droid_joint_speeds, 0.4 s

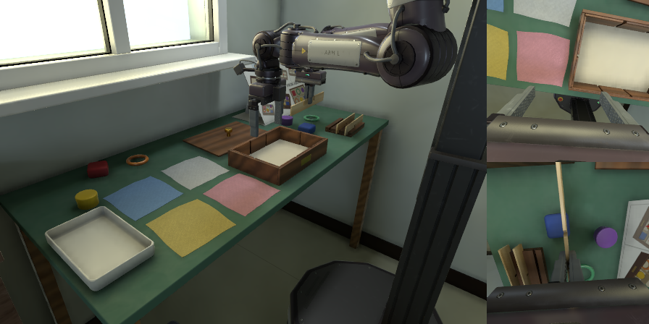R joints 6 17 9 74 -67 -73 -34, 433 -328 123, 0 0 -100, 100 -3 0, 4. L joints -20 8 -19 112 15 -91 6, 331 150 180, 0 0 -100, 0 -100 0, 110. Torso joints 930. Base. Camera -102 849 482, 53 -72 -45, -81 -59 0

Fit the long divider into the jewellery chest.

[0.00, 0.00, 0.00, 0.00, 0.00, 0.00, 0.00, 1.00, -0.05, 0.08, -0.16, 0.06, 0.05, 0.02, 0.13, 0.00, 0.000, 0.035, 0.034, 0.000]
